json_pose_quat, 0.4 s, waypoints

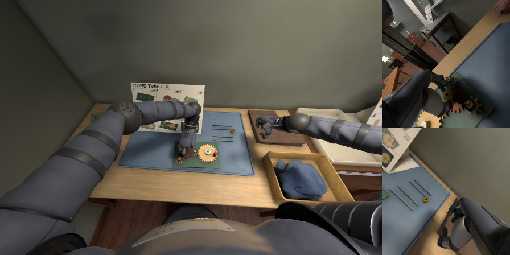R 469 -409 144, 0 0 -100, 100 0 0, 18, tips 17 24 106, 17 70 108, 6 43 74, -10 40 66, -21 39 60. L 456 -13 76, 0 1 -100, 92 -39 0, 24, tips 15 -29 124, 24 -66 125, 6 -68 125, -10 -42 56, -22 -42 51. Camera 124 -9 691, 60 -7 -79, -12 -99 0
{"right": {"position": [0.469, -0.409, 0.144], "rotation": [0.001, 0.709, 0.706, 0.000], "gripper": 0.018, "thumb": [0.017, 0.024, 0.106], "index": [0.017, 0.070, 0.108], "middle": [0.006, 0.043, 0.074], "ring": [-0.010, 0.040, 0.066], "little": [-0.021, 0.039, 0.060]}, "left": {"position": [0.456, -0.013, 0.076], "rotation": [0.003, -0.834, -0.551, -0.001], "gripper": 0.024, "thumb": [0.015, -0.029, 0.124], "index": [0.024, -0.066, 0.125], "middle": [0.006, -0.068, 0.125], "ring": [-0.010, -0.042, 0.056], "little": [-0.022, -0.042, 0.051]}}

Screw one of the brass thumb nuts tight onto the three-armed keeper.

{"right": {"rotation": [0.002, 0.709, 0.705, 0.000], "gripper": 0.019, "thumb": [0.017, 0.023, 0.107], "index": [0.017, 0.070, 0.107]}, "left": {"position": [0.454, -0.013, 0.076], "rotation": [0.004, -0.657, -0.753, -0.001], "gripper": 0.033, "thumb": [0.015, -0.023, 0.124], "index": [0.024, -0.071, 0.125], "middle": [0.006, -0.072, 0.125], "ring": [-0.010, -0.041, 0.060], "little": [-0.021, -0.040, 0.055]}}
